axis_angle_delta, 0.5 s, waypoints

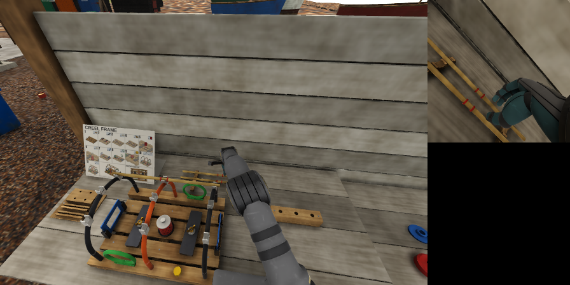R 619 189 113, -14 0 -99, 99 -1 -14, 22, tips 13 22 104, 20 57 105, 5 57 105. Base. Camera 24 170 817, 75 10 -65, 13 -99 0

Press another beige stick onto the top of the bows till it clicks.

position: 0.1 -0.1 -6.3; rotation: 0.34 -0.93 -0.12 0.3; gripper: 2.2; thumb: 0.0 0.0 0.0; index: 0.0 0.0 0.0; middle: 0.0 0.0 0.0
base: 0.0 0.0 0.0
